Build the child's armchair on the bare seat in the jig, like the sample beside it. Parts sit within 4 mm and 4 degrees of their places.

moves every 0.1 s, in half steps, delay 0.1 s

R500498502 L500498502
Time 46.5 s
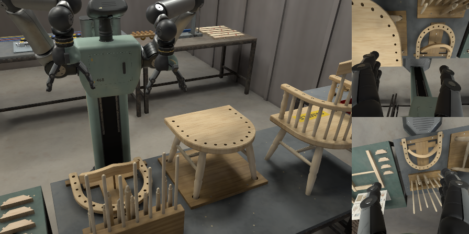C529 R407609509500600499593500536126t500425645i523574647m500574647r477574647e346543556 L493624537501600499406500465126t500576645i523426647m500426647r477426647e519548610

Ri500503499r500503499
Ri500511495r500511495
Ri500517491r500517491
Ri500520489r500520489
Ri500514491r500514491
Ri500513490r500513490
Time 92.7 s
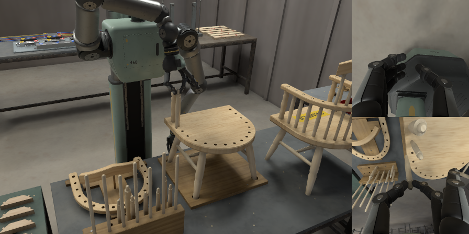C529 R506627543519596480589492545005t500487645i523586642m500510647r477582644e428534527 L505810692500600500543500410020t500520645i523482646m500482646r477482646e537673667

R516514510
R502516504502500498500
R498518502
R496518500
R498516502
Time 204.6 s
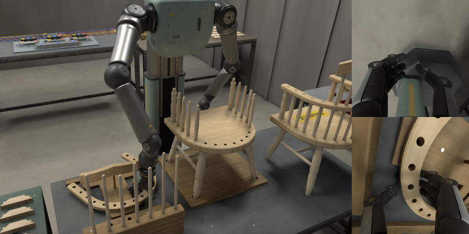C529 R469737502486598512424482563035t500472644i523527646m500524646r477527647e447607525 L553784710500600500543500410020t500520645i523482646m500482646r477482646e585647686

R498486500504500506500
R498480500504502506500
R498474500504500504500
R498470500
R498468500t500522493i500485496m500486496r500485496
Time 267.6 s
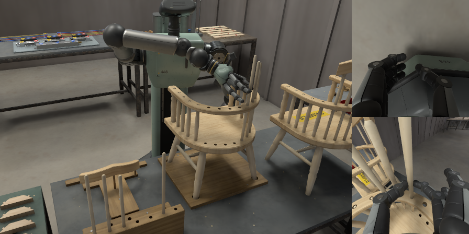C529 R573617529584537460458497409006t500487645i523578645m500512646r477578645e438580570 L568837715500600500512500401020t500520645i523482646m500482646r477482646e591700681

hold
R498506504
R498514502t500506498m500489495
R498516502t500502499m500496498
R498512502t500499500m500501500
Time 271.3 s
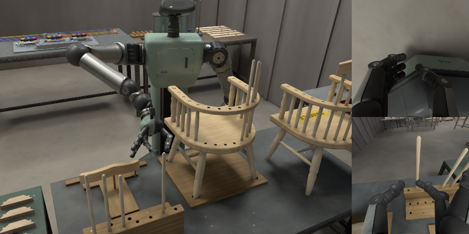C529 R489662482535537414408499462023t500479645i523603629m500519647r477602629e397602573 L568837715500600500512500401020t500520645i523482646m500482646r477482646e591700681

R491572444500508498500
R501564450
R507546462500502500500
R507530474
R504512490
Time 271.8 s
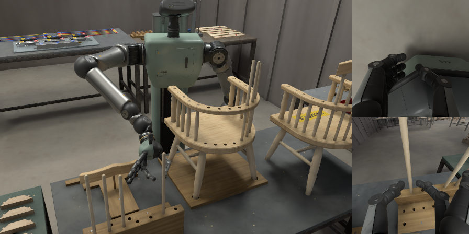C529 R488679468531538413406500466023t500479645i523603629m500519647r477602629e406613566 L568837715500600500512500401020t500520645i523482646m500482646r477482646e591700681

hold
hold
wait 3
R500498500
R502498500
hold
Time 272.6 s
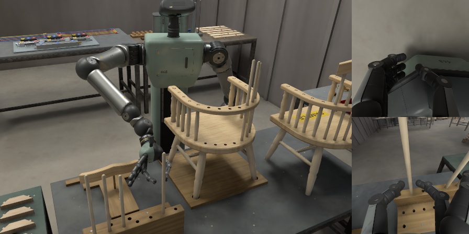C529 R489680467531538413406500466023t500479645i523603629m500519647r477602629e407614565 L568837715500600500512500401020t500520645i523482646m500482646r477482646e591700681

hold
hold
R504500492
R508502480498502500500t500502500m500498500
R513502472t500504499i500499501m500494498r500499501
R513502470t500502500i500501500m500498500r500501500
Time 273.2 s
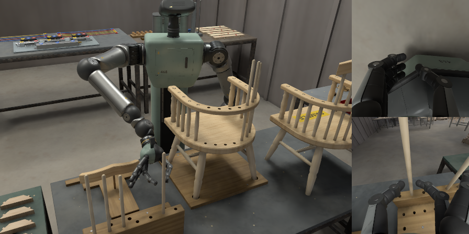C529 R490680465530537412406500467022t500479645i523603629m500519647r477602629e410615564 L568837715500600500512500401020t500520645i523482646m500482646r477482646e591700681

R509498472
R506498478t500501500m500500501
R504498488t500505500m500496500
R502498498m500495500
R498496502t500505500m500495500
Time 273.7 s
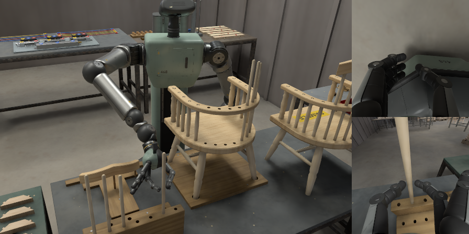C529 R493681458530537412406500467016t500482645i523602630m500516647r477603629e415617562 L568837715500600500512500401020t500520645i523482646m500482646r477482646e591700681

Rt500505500m500495500
Rt500501500m500499500
Rt500503498i500499500m500494497r500499501
Rt500506497i500497502m500489495r500496504
R500494502t500508496i500494505m500486493r500494505
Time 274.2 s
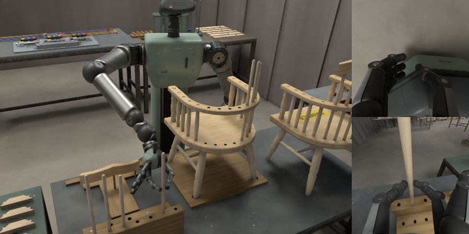C529 R492681458530537412406499467009t500486645i523601630m500513647r477603629e415617562 L568837715500600500512500401020t500520645i523482646m500482646r477482646e591700681

R500474502i500494505m500488495r500493506
R500450502i500495504m500488495r500494505
R500422502i500496503r500494505
R500402502r500494505
R498394502i500497502r500494504
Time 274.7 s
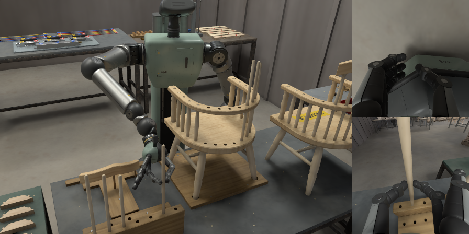C529 R493671458530537412406499467007t500487644i523592638m500511646r477595636e413612564 L568837715500600500512500401020t500520645i523482646m500482646r477482646e591700681

R498396504e494444514
R492402522r500497502
R485410542r500496502
R485418554
R499420558500496500500i500499501m500487495r500497502
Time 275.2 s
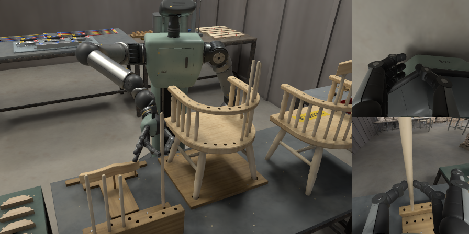C529 R491644463530537412406499467007t500487644i523589640m500511646r477588640e407598569 L568837715500600500512500401020t500520645i523482646m500482646r477482646e591700681

R525422551502490500500r500496502
R545422541502488500500
R557422535500486500500i500500499r500498501
R559420535500486500500i500501499r500498501
R557420535500486500500
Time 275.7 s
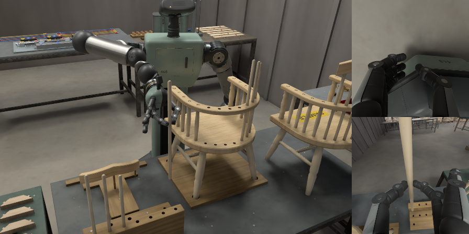C529 R499622476538537415409500459007t500487644i523587641m500511646r477582643e405587574 L568837715500600500512500401020t500520645i523482646m500482646r477482646e591700681

R557422535500486500500
R559420535500486500500e530460511
R559420535500484500500e532460513
R557422535500484500500
R555422533500486500500
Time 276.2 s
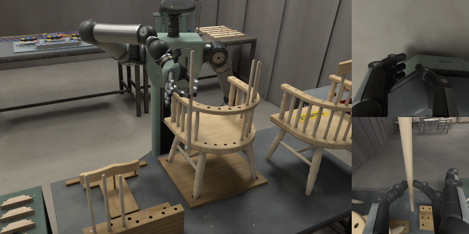C529 R515601485549537421415500447007t500487644i523584643m500511646r477581644e413577577 L568837715500600500512500401020t500520645i523482646m500482646r477482646e591700681

R555420533500486498500
R557420535500486498500
R559424537498486500500
R563430537498486500500
R571440541500486500500
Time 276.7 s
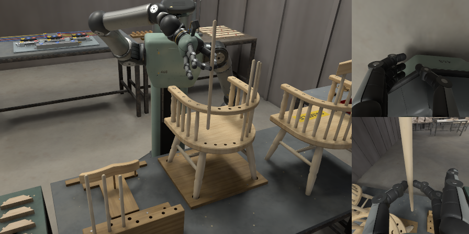C529 R532580495560537429423500436007t500487644i523584643m500511646r477581644e423568580 L568837715500600500512500401020t500520645i523482646m500482646r477482646e591700681

R575454545500488500500
R581470550500488500500
R583484550500488498500
R585494552498490498500
R579502548498492500500
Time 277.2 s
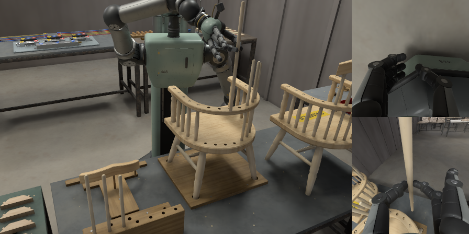C529 R554569507568537437432500427007t500487644i523584643m500511646r477581644e439563582 L568837715500600500512500401020t500520645i523482646m500482646r477482646e591700681

R565502539500492500500
R543500529500494500500
R520500516
R502498506
hold
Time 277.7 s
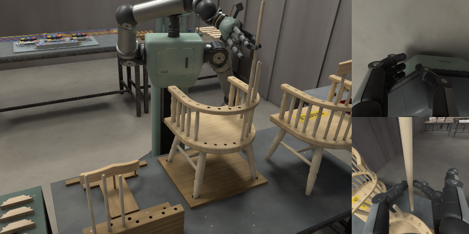C529 R570570516571537441436499423007t500487644i523584643m500511646r477581644e450562583 L568837715500600500512500401020t500520645i523482646m500482646r477482646e591700681

hold
R498498502
hold
R492498508
R482500518
R473500525
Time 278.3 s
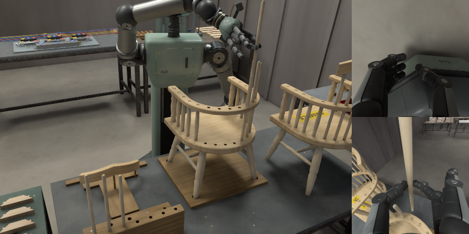C529 R570570517571537441436499423007t500487644i523584643m500511646r477581644e449562583 L568837715500600500512500401020t500520645i523482646m500482646r477482646e591700681

R469500529
R475502526
R488506516
R494510506
R498512502
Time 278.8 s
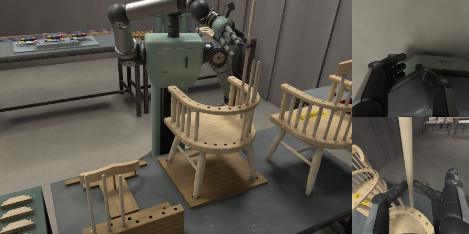C529 R564571523571537441436499423007t500487644i523584643m500511646r477581644e442561584 L568837715500600500512500401020t500520645i523482646m500482646r477482646e591700681

R498512502
R496510504
R496508502
hold
hold
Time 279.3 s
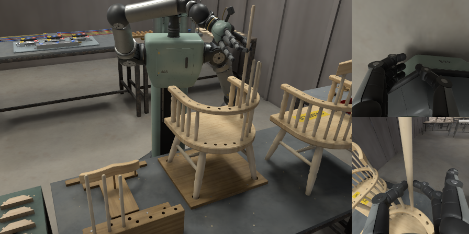C529 R564575523571537441436499423007t500487644i523584643m500511646r477581644e441562583 L568837715500600500512500401020t500520645i523482646m500482646r477482646e591700681

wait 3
R496498504
hold
R496496504
hold
hold
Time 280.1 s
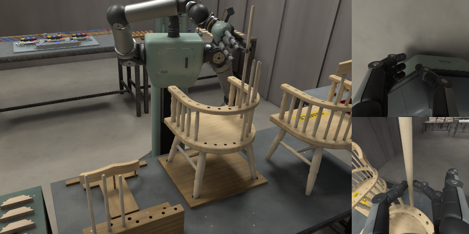C529 R564575523571537441436499423007t500487644i523584643m500511646r477581644e441562583 L568837715500600500512500401020t500520645i523482646m500482646r477482646e591700681

hold
R498514502
R498534502t500506498m500486494r500498500
R500556502
R500572504
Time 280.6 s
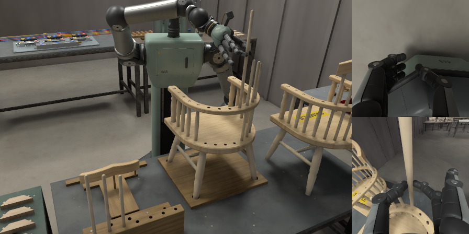C529 R564580523571537441436499423007t500487644i523584643m500511646r477580644e440564582 L568837715500600500512500401020t500520645i523482646m500482646r477482646e591700681

R502586506498500502500r500498501e496522480
R502590506e498524480
R502584506498500502500
R500576504
R500556502
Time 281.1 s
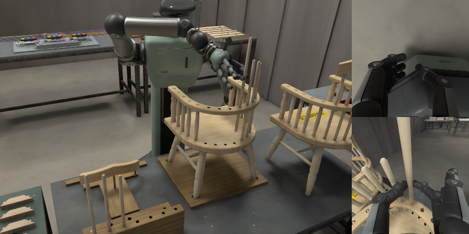C529 R565604524571538440436497423007t500486644i523584643m500511646r477578645e439570576 L568837715500600500512500401020t500520645i523482646m500482646r477482646e591700681

R498536502
R498516504
hold
R498498502
hold
hold
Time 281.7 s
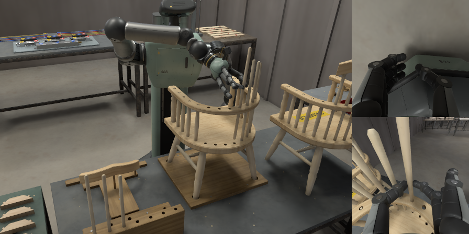C529 R565611524571538440436497423007t500486644i523584643m500511646r477578645e439574573 L568837715500600500512500401020t500520645i523482646m500482646r477482646e591700681

hold
R496500502
R494506502500500496500
R494510502
R494514502
R498516502
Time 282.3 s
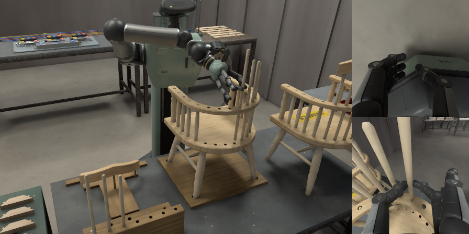C529 R565613524571537440436498423007t500486644i523584643m500511646r477578645e439575572 L568837715500600500512500401020t500520645i523482646m500482646r477482646e591700681

R498516502
R498516502
R498516502
R498510504
hold
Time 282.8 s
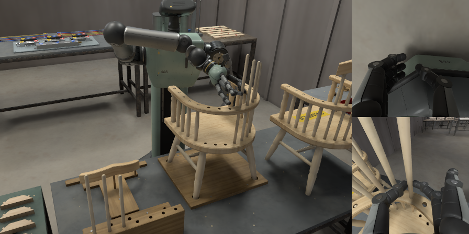C529 R565618524571537440436498423007t500486644i523584643m500511646r477578645e439578571 L568837715500600500512500401020t500520645i523482646m500482646r477482646e591700681

hold
hold
hold
R498506500
R498514502t500505498i500504498m500490495
R498516502t500502500i500501499m500497499
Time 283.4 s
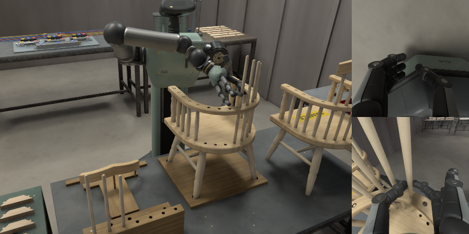C529 R565619524571537440436498423007t500486644i523584643m500511646r477578645e439578571 L568837715500600500512500401020t500520645i523482646m500482646r477482646e591700681

R498512502t500499500i500499500m500501500
Ri500499501
Rt500499500m500501500
Rt500499500
Rt500496500i500502499m500504500r500505498
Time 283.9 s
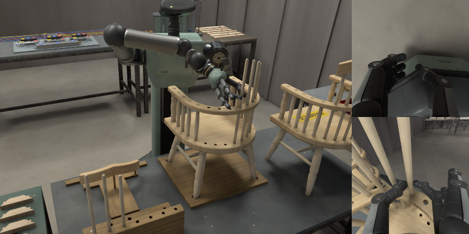C529 R565621524571536440436498423010t500485645i523585643m500513647r477578645e439579570 L568837715500600500512500401020t500520645i523482646m500482646r477482646e591700681

Rt500493500i500508495m500507500r500511494
R494496504t500494500i500509494m500506500r500516491
R484494514t500497500i500512491r500515491
R468492523t500499500r500514490
R447490531500502498500i500505496r500510492
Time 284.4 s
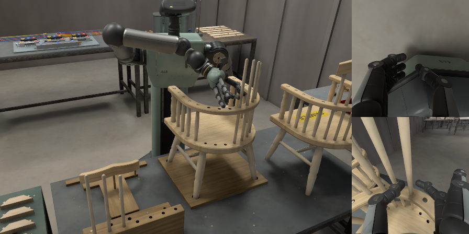C529 R563621525571537440436498423022t500479645i523594636m500519647r477594636e437579570 L568837715500600500512500401020t500520645i523482646m500482646r477482646e591700681

R427490529500506498500i500504497
R412492508500512500500i500504497e438484521
R404494488500516502500r500502498
R400494480500518500500i500504496
R398494478500520500500
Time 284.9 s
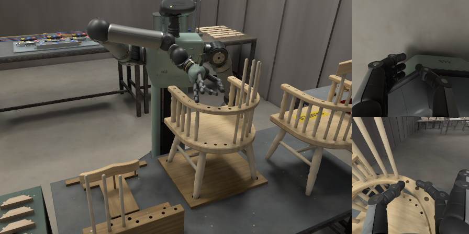C529 R541619527565536433429499430023t500479645i523599633m500519647r477602630e421576575 L568837715500600500512500401020t500520645i523482646m500482646r477482646e591700681

R400496478502520500500i500504496
R400496478502520500500e439498529
R398498474500520502500i500504496
R403500472500518502500
R407510466500516500500
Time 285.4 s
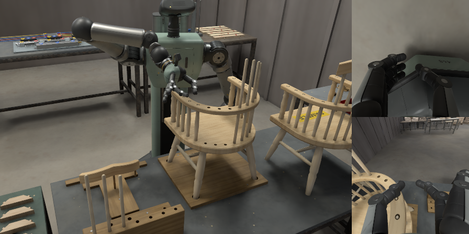C529 R513619520552536423417499444023t500479645i523599633m500519647r477602629e403577581 L568837715500600500512500401020t500520645i523482646m500482646r477482646e591700681

R409520458500516500500
R415528452500512500500e448538517
R421534448502510500500i500504496e450542517
R429542445e456548511
R435546441500504500500
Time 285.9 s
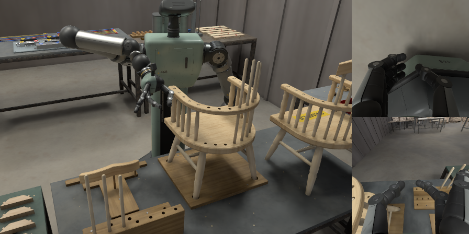C529 R489626506542537418411500454023t500479645i523598633m500519647r477602629e388587586 L568837715500600500512500401020t500520645i523482646m500482646r477482646e591700681

R433550439498506500500
R435548441i500504496
R437548441500504500500
R437548441500504500500
R437548441500504500500
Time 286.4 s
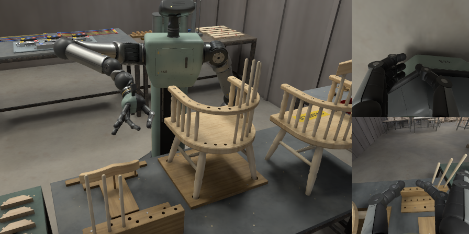C529 R471640489539537416409499458023t500479645i523598633m500519647r477602629e379600588 L568837715500600500512500401020t500520645i523482646m500482646r477482646e591700681

R437550439500506500500i500504496e494522500
R437550439
R439546441498504500500
R437548441500506500500
R437550439
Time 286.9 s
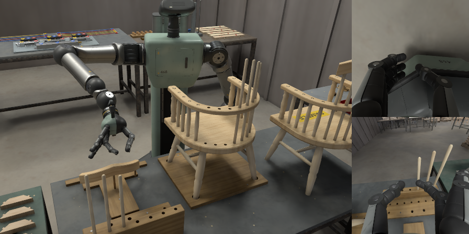C529 R454654471535537414408499462023t500479645i523597634m500519647r477602629e377608588 L568837715500600500512500401020t500520645i523482646m500482646r477482646e591700681

R437548439500504500500i500504497
R437548441498506500500
R437548439
R441550441500504500500i500504496
R455552441500504500500
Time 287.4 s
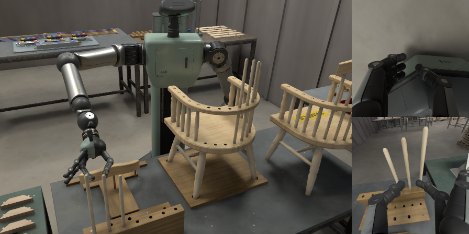C529 R436668453532537413406499465023t500479645i523600632m500519647r477602629e381615582 L568837715500600500512500401020t500520645i523482646m500482646r477482646e591700681

R477550446500504500500i500504497
R495540458
R505526472
R504510488i500501499
hold
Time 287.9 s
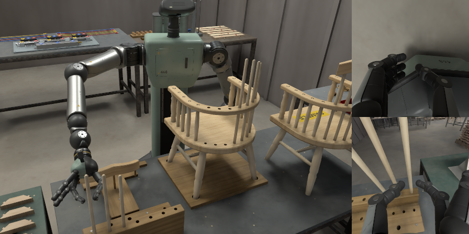C529 R432680441531538413406500467023t500479645i523603629m500519647r477602629e392624573 L568837715500600500512500401020t500520645i523482646m500482646r477482646e591700681

hold
R500498502
R502500500
R506502490
R510502480t500502500m500498500
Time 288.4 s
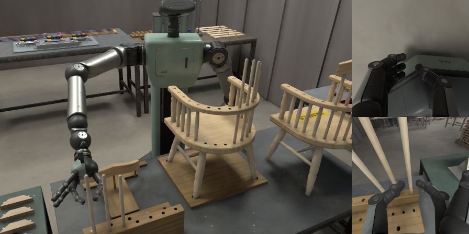C529 R432680441530538412406499467023t500479645i523602629m500519647r477602629e393624573 L568837715500600500512500401020t500520645i523482646m500482646r477482646e591700681

R513502472498500498500t500503499m500495498r500499501
R515502468t500501500m500498500r500501500
R513502472500500500500t500501500
R508498478m500500501
R504496488t500504500m500496500
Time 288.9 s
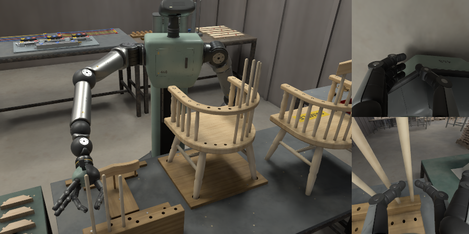C529 R435681432531537412406500467019t500481645i523602629m500517647r477603629e402628568 L568837715500600500512500401020t500520645i523482646m500482646r477482646e591700681

R502494498t500504500m500495500
Rt500505500m500495500
Rt500504500m500495500
Rt500504500m500495500
Rt500501500m500497499r500499501
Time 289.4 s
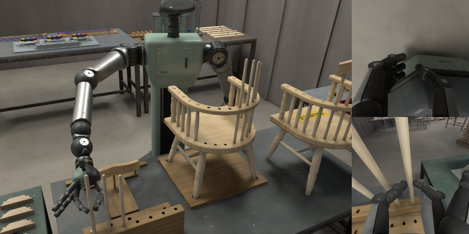C529 R436681431531537412406500467010t500485645i523602629m500512647r477603629e404629567 L568837715500600500512500401020t500520645i523482646m500482646r477482646e591700681

Rt500504498i500498502m500493496r500497503
R500494502t500507497i500494505m500488494r500494505
R500474502t500508496m500487494r500494505
R500448502t500508497i500494505r500494505
R500418502i500494505r500494505
